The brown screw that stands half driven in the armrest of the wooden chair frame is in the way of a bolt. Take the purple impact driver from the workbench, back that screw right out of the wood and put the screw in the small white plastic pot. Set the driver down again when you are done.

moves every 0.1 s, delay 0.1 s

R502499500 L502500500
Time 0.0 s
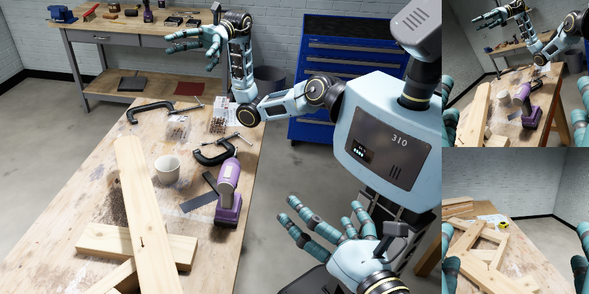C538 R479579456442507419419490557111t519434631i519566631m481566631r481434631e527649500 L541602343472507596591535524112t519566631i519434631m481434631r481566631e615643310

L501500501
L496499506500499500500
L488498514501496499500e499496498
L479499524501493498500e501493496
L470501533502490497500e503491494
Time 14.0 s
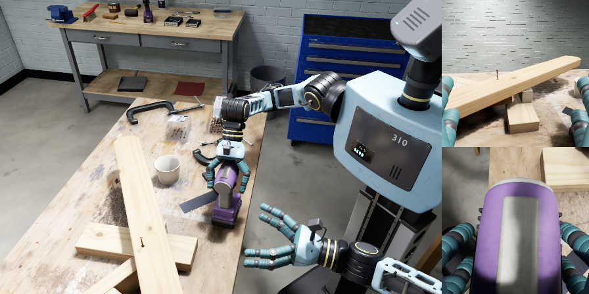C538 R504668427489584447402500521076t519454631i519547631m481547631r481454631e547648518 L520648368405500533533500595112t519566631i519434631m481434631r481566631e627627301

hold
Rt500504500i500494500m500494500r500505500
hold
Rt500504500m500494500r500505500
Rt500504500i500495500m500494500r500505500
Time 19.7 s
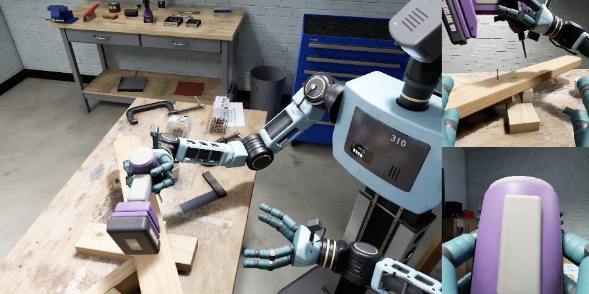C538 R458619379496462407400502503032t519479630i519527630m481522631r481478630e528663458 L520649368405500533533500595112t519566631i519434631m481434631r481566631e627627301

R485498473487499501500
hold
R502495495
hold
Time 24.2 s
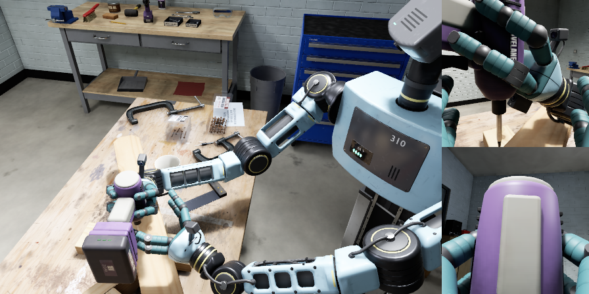C538 R451625369500446416400494504032t518479630i519527630m481522630r481478630e524653444 L461642375421483559560499580112t519566631i519434631m481434631r481566631e577626339

R504495500498501500500
R504495500
L505497500
R504496500498500501500
hold
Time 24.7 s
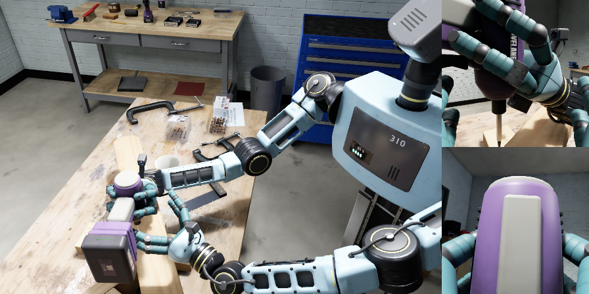C538 R451624369499446416400494505032t518479630i519527630m481522630r481478630e524653443 L461642375421483559560499580112t519566631i519434631m481434631r481566631e578626339

hold
hold
hold
R504496500
R504497501 L505499501
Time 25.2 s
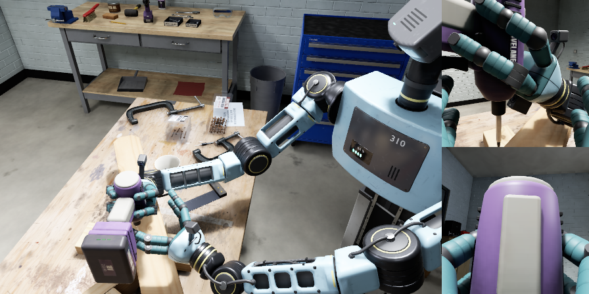C538 R451625369500445416400494505032t518479630i519527630m481522630r481478630e524653443 L461642375421483559560499580112t519566631i519434631m481434631r481566631e578626339

R504499501 L505501501
R504500501
R504501501 L504501501
R504501500 L504501501
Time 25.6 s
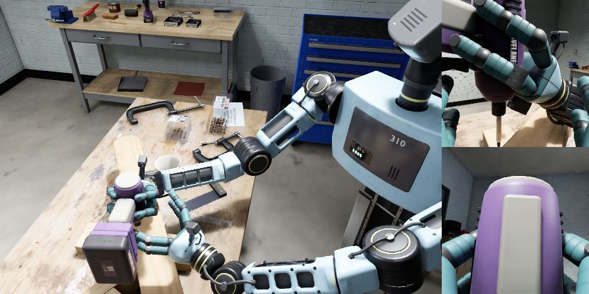C538 R451626369500445416400493505032t518479630i519527630m481522630r481478630e524653443 L461643375421483559560499580112t519566631i519434631m481434631r481566631e578626339

R504501500 L504501501
hold
R504499500
hold
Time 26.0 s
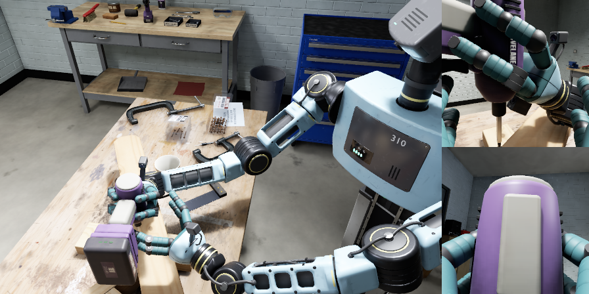C538 R451627369500446416400493505032t518479630i519527630m481522630r481478630e524653443 L461643376421482559560499580112t519566631i519434631m481434631r481566631e577627340

hold
Rt500518494i499468487r499524491
hold
hold
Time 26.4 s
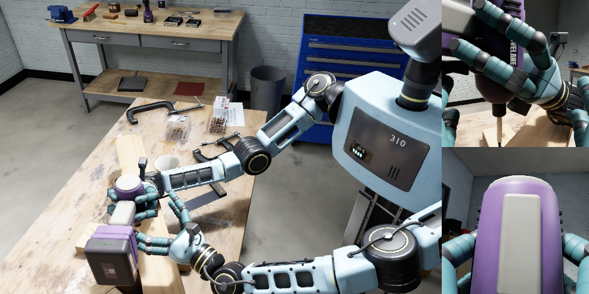C538 R451627369500446416400493504032t518478630i519527630m481522630r481478630e523653444 L461643376421483559560499580112t519566631i519434631m481434631r481566631e577627340

hold
R505496499 L506498499
R506496499 L507497499
R507497498 L508496498
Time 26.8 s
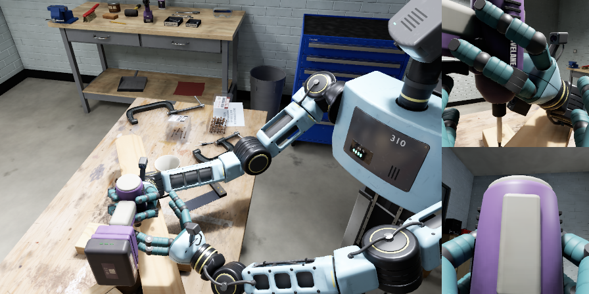C538 R451627369500446416400493504032t518478630i519527630m481522630r481478630e524653443 L461643376421483559560499580112t519566631i519434631m481434631r481566631e578627339

R508497498
L506497499
R505498500
hold
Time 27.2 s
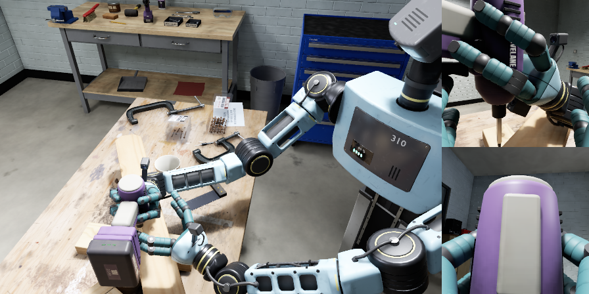C538 R453627368500446416400493505032t518478630i519527630m481522630r481478630e525654443 L463643375421482559560499580112t519566631i519434631m481434631r481566631e579626337

hold
hold
hold
hold
Ri499468487m499467482r499524491 L501499500
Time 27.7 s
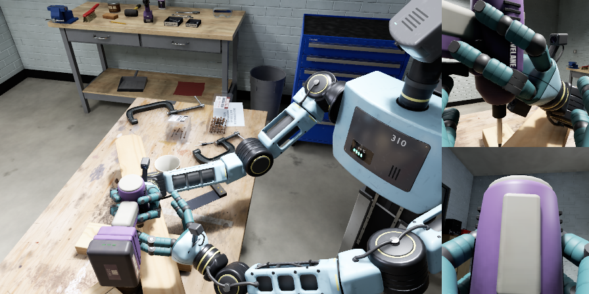C538 R453627368500446416400493505032t518478630i519527630m481522630r481478630e525654443 L463643375421482559560499580112t519566631i519434631m481434631r481566631e579626337

hold
hold
hold
hold
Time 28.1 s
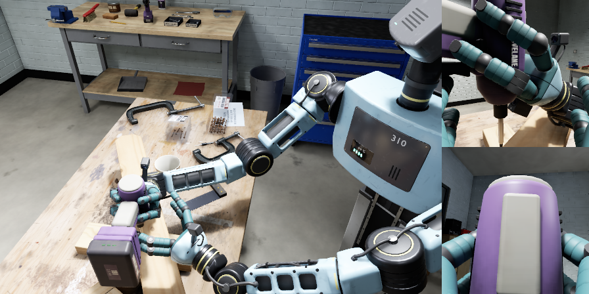C538 R453627368500446416400493505032t518478630i519527630m481522630r481478630e525654443 L462643375421482559560499580112t519566631i519434631m481434631r481566631e578627338

hold
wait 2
R503498500 L503496500
L503494500
L503493500
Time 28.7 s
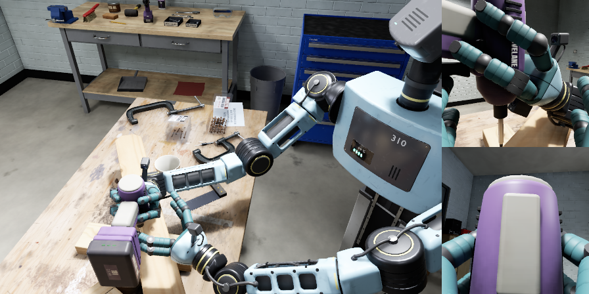C538 R452627368500446416400493505032t518478630i519527630m481522630r481478630e525654443 L462642375421483559560499580112t519566631i519434631m481434631r481566631e578626338

L503493500
hold
hold
Li500501501
